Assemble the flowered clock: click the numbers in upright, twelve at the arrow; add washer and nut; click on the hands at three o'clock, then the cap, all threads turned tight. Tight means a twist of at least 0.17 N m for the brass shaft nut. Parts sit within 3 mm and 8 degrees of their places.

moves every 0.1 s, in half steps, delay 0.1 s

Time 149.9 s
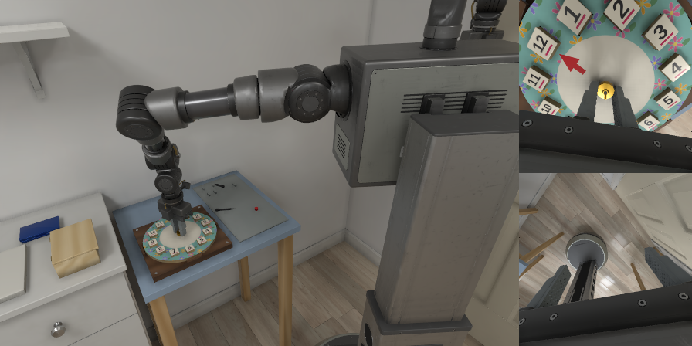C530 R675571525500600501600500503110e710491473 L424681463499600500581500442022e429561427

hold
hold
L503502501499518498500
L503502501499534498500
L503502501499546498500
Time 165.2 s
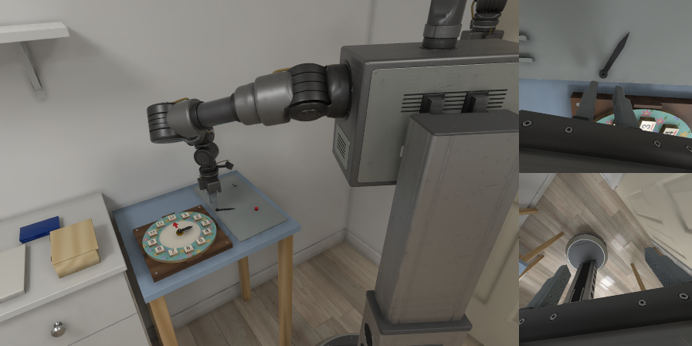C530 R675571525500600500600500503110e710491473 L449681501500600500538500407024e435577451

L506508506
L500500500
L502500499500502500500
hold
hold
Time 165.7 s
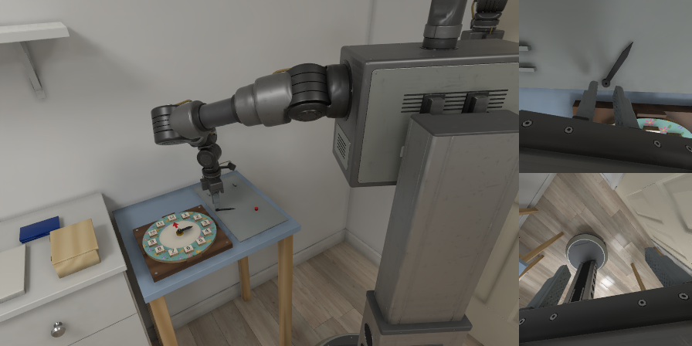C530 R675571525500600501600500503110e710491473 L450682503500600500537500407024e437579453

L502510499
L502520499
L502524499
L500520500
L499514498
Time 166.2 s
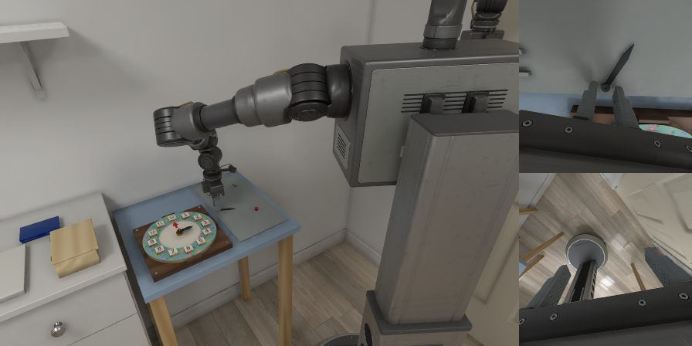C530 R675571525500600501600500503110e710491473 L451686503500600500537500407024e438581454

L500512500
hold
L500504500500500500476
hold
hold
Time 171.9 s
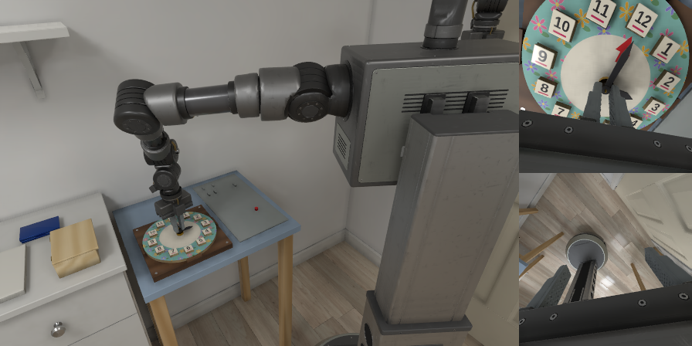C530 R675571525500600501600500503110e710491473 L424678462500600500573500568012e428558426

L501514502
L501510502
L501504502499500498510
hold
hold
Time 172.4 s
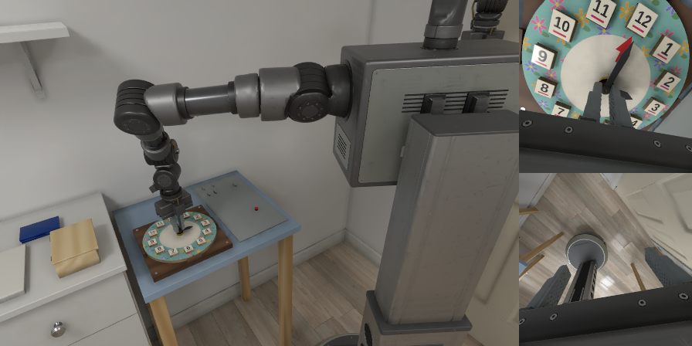C530 R675571525500600501600500503110e710491473 L424678462500600500573500568012e428558426

hold
L502498499
L501488497
L499478498
L498478501
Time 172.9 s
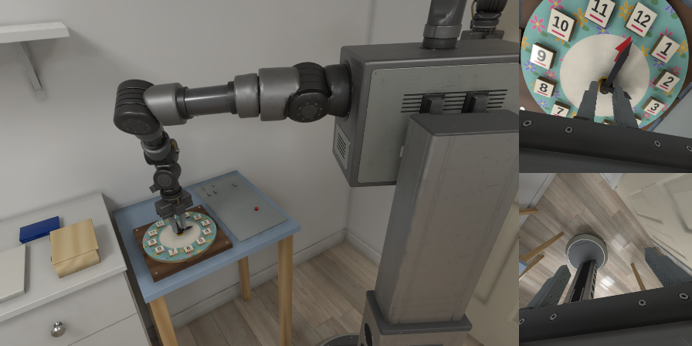C530 R675571525500600501600500503110e710491473 L424677462500600500573500568022e428558426

L500486500
L500494500
hold
hold
L500500500500500500487
hold
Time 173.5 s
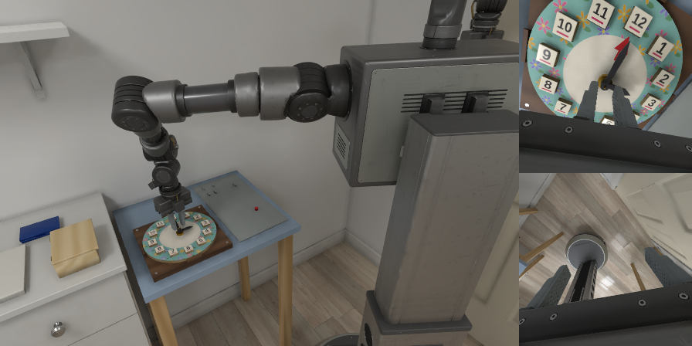C530 R675571525500600501600500503110e710491473 L424674463500600500573500568022e428555425

hold
hold
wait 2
L502508499
L502514499
L500520500
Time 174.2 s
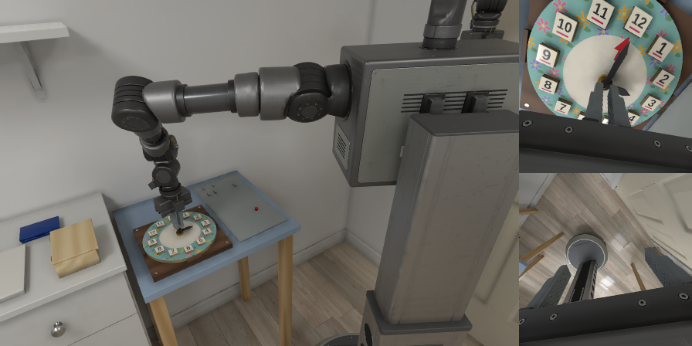C530 R675571525500600501600500503110e710491473 L424675463500600500573500568009e428556425

L498522501
L500522500
L500530500
hold
L500528500
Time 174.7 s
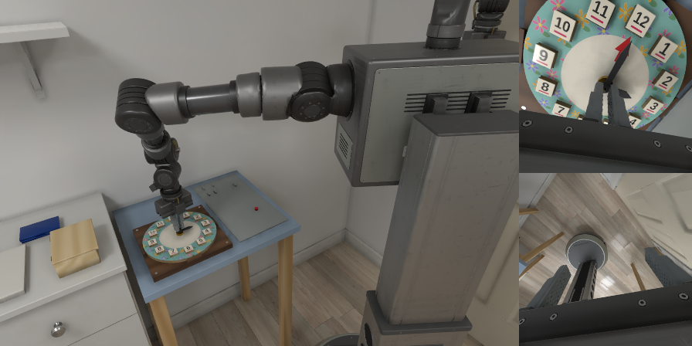C530 R676571525500600501600500503110e710491473 L424677463499600500573500568009e428558426

L500516500
L500504500
L500502500
hold
hold
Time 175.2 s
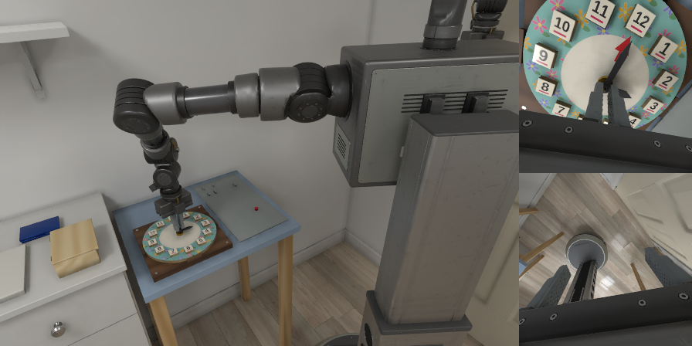C530 R675571525500600501600500503110e710491473 L424677463500600500573500568009e428557426

hold
hold
L500482500
L503466501
L515468510
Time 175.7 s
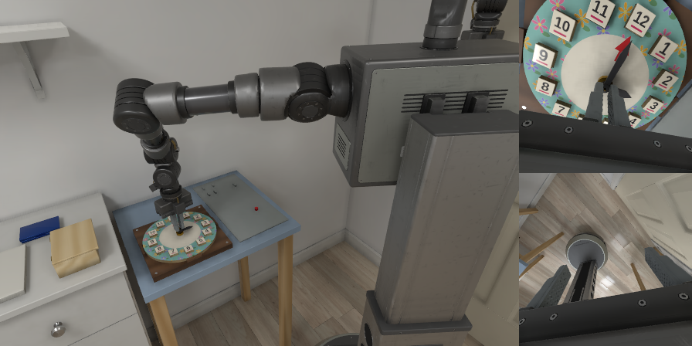C530 R675571525500600501600500503110e710491473 L424676463500600500573500568009e428557426

L534486520500498500515
L559498535
L577500546500496500500
L595500557
L601500560500496500500
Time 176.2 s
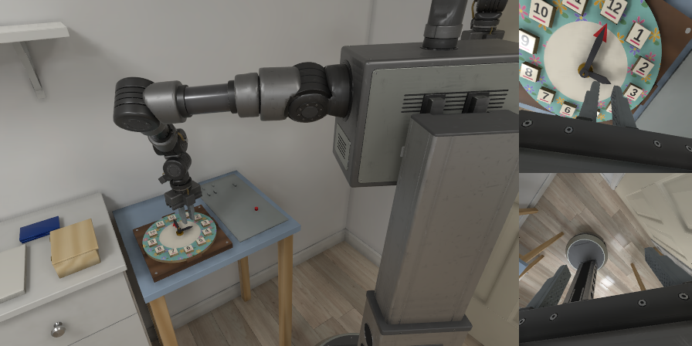C530 R675571525500600501600500503110e710491473 L434672468500600500572500569024e428557427

L607500563500496500500
L607500563500496500500e515556567
L607500563500496500500e521560573
L606502564500496500500e528560581
L606514561
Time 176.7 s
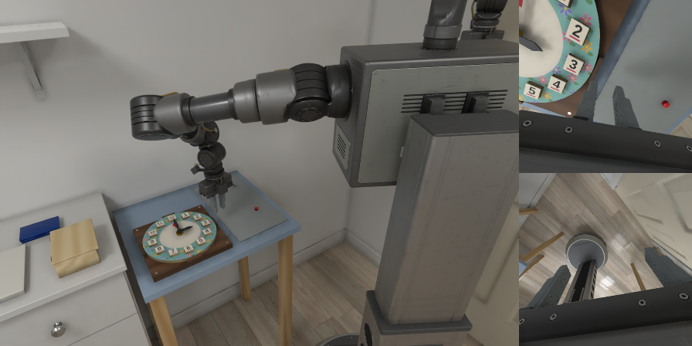C530 R675571525500600501600500503110e710491473 L459672484500600501570500572024e431570440

L605526562500496500500
L600536558
L590540552500496500500
L567538537
L546532524
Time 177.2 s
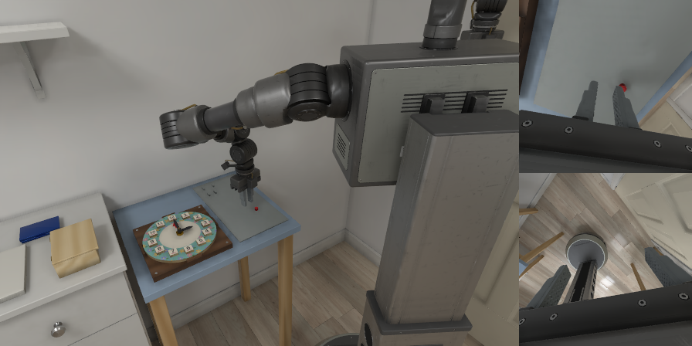C530 R675571525500600501600500503110e710491473 L483678498500600500568500574024e442586460

L523518512
L509508504
hold
hold
hold
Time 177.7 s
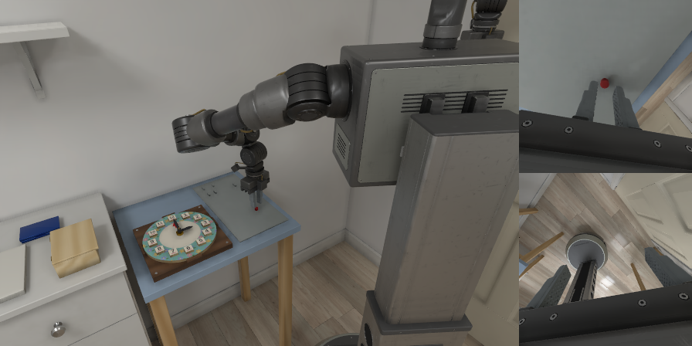C530 R675571525500600501600500503110e710491473 L489682502500600500567500574024e446591465

hold
L500510500
L499518498
L499522498
L498518501
L498514501
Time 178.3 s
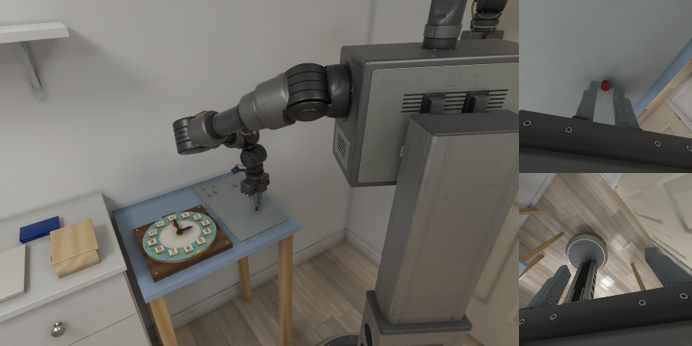C530 R675571525500600501600500503110e710491473 L489685501500600500567500574024e447593464

L500510500
hold
hold
hold
L500500500500500500476
hold
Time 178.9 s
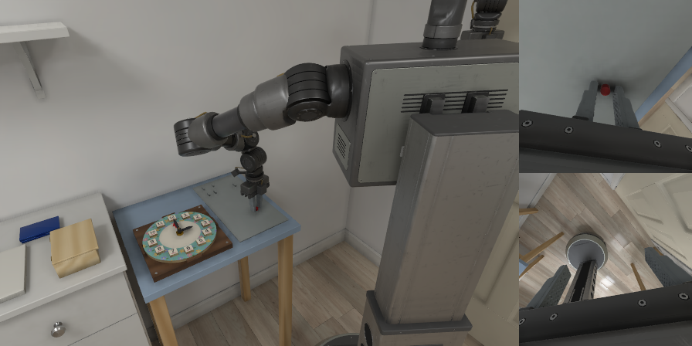C530 R675571525500600501600500503110e710491473 L489687502500600500567500574024e447594464

hold
hold
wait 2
L500490500
L500468500
L493450495
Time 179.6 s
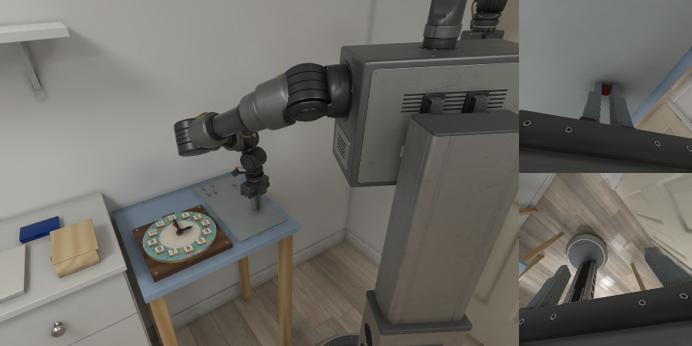C530 R675571525500600501600500503110e710491473 L489687501500600500567500574013e447593464

L478440485e473450493
L455440473e460436474
L431446459
L412460447
L401480439
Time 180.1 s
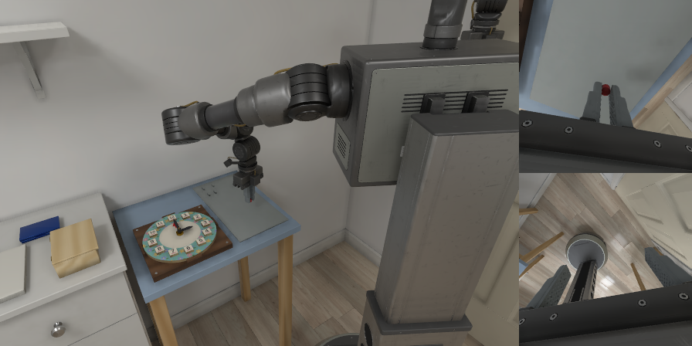C530 R675571525500600500600500503110e710491473 L481674497500600500567500574013e440582459

L395494438
L394500439
L394500439
L393500437
L393500437
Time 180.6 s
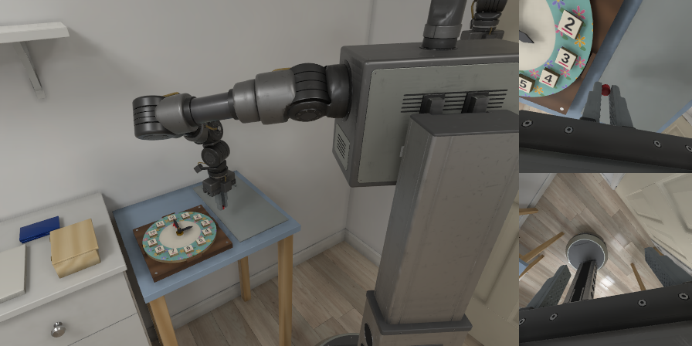C530 R675571525500600501600500503110e710491473 L457671482500600500567500574013e431568438

L392500435
L398500439
L405498443
L423502454
L443506468
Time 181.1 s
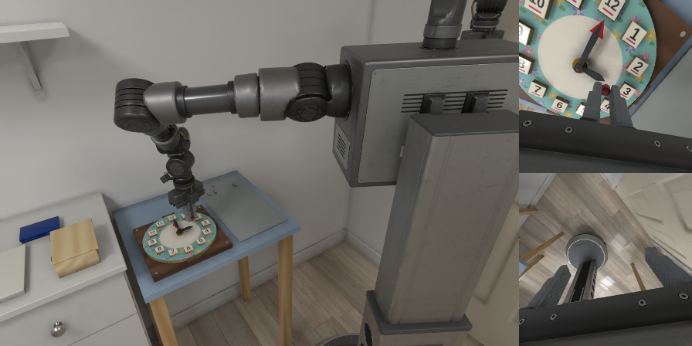C530 R675571525500600501600500503110e710491473 L432671467500600500567500574013e428556426

L465508479
hold
hold
hold
L501502502
L501504502
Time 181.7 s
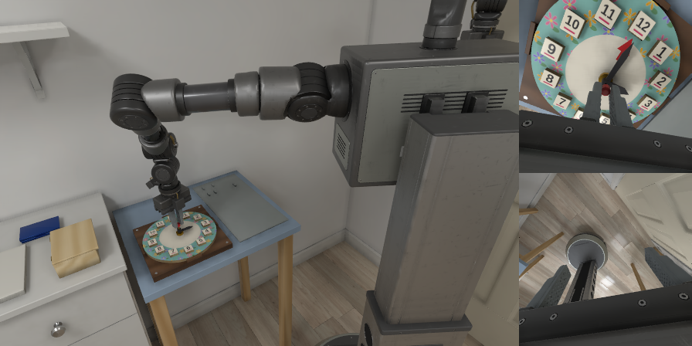C530 R675571525500600501600500503110e710491473 L424672462500600500567500574013e428554424

L500506500
L500508500
L500512500
L500512500
hold
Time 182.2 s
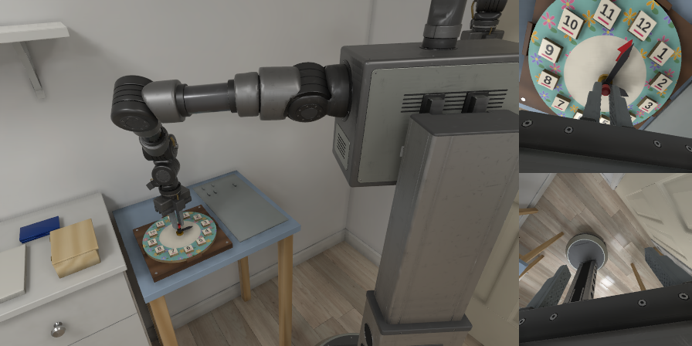C530 R675571525500600501600500503110e710491473 L423674463500600500567500574013e428555425

L500504500
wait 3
L500502500
L500504500500500500510
L502504499500500500509
hold
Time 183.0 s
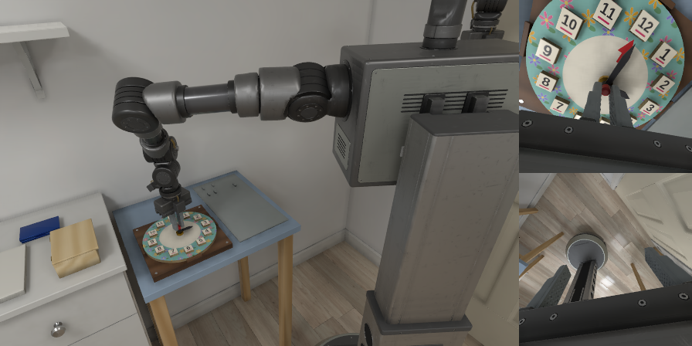C530 R675571525500600501600500503110e710491473 L423676463500600500567500574013e428556425

hold
L498498501
L500484500
L500472500
L500474500
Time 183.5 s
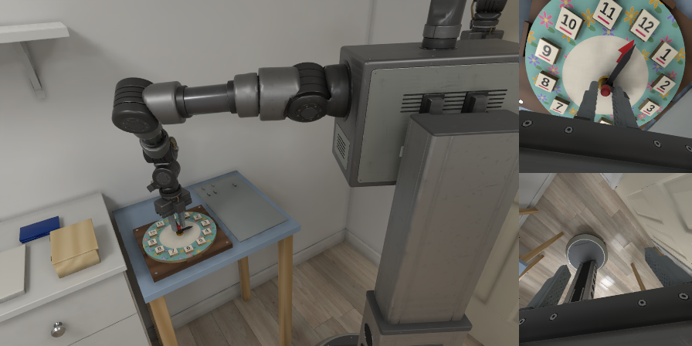C530 R675571525500600500600500503110e710491473 L423675463500600500567500574022e428556425

L502484499
hold
hold
hold
L500500500500500500485
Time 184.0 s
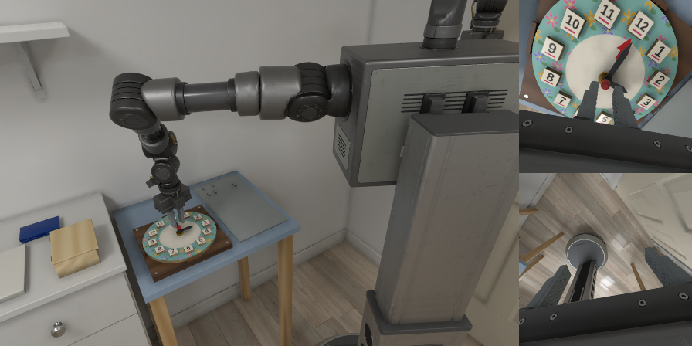C530 R675571525500600501600500503110e710491473 L424672463500600500567500574022e428553424

hold
hold
hold
hold
hold
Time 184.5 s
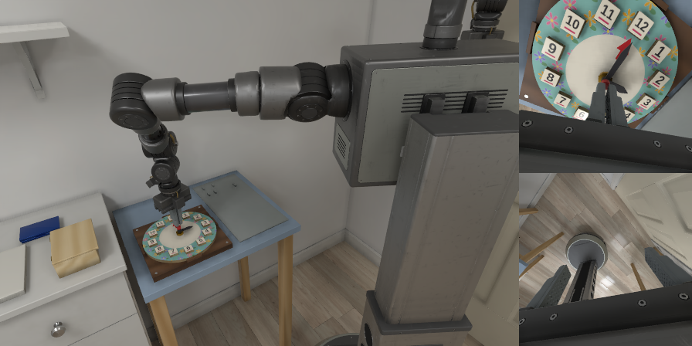C530 R675571525500600501600500503110e710491473 L424672463500600500567500574004e428553424

L500504500
L500510500
L500516500
L500520500
L500522500
L500526500
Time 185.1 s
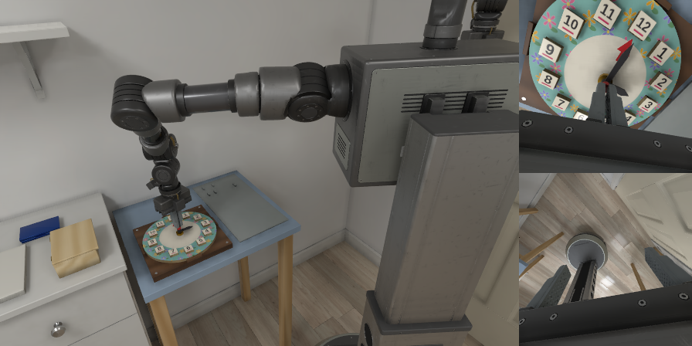C530 R675571525500600501600500503110e710491473 L424674463500600500567500574004e428555425

L500530500
hold
L500522500
L500508500
L500502500
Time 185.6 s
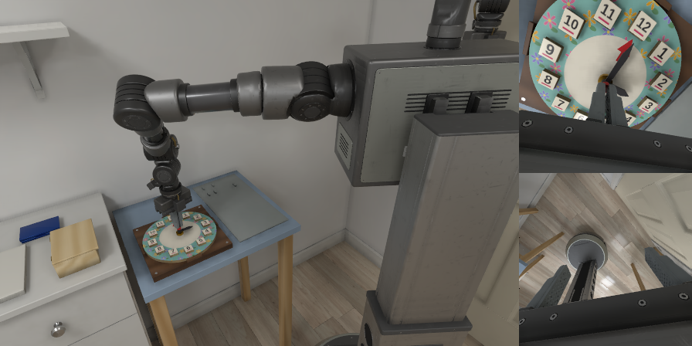C530 R676571525500600501600500503110e710491473 L424674463499600501567500574004e428555425

L500500500
hold
hold
hold
L500488500500500500526
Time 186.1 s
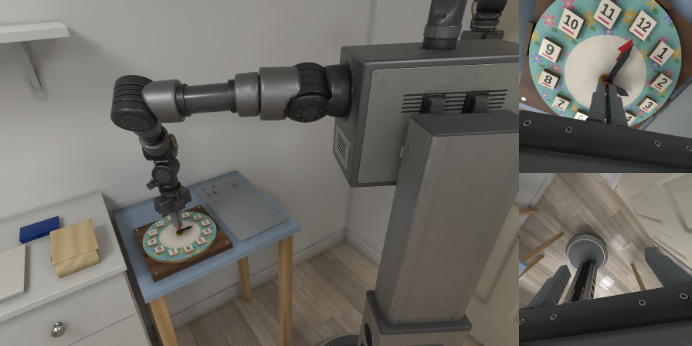C530 R675571525500600501600500503110e710491473 L424674463500600500567500574004e428555425

L500472500500500500540
L500450500500500500540
L500434500500500500540
L502420499500500500540
L502414499500500500540
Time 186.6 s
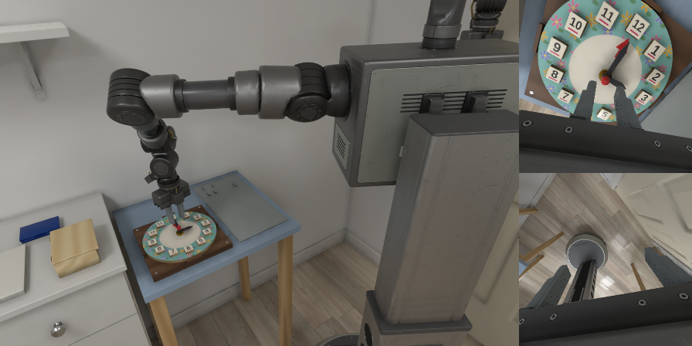C530 R675571525500600501600500503110e710491473 L423666463500600500567500574035e428549422

L500418500500500500536e506460467
L500428500e506470467
L500444500e505478476
L500460500
L500482500
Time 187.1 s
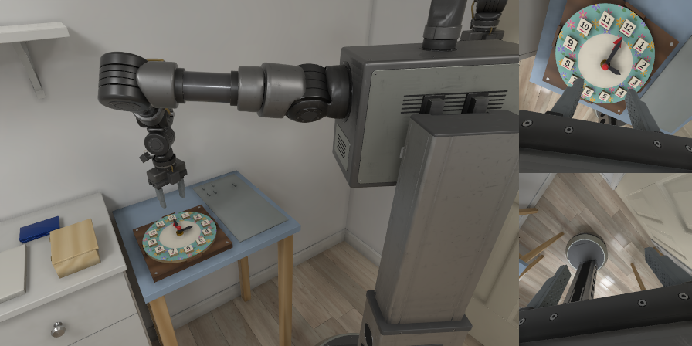C530 R675571525500600501600500503110e709491473 L424647463499600501567500574069e430540414

L500494500
hold
hold
hold
hold
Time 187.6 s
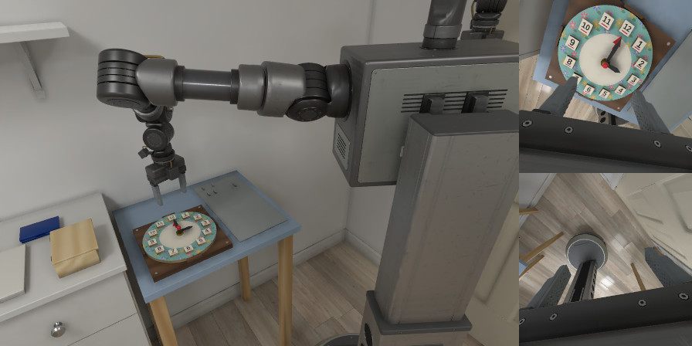C530 R675571525500600500600500503110e710491473 L423645463500600500567500574080e430539413

hold
hold
hold
hold
hold
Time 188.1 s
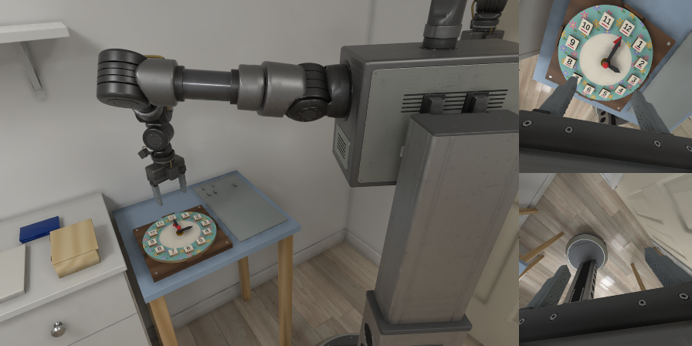C530 R675571525500600501600500503110e710491473 L423645462500600500567500574080e430539413

done
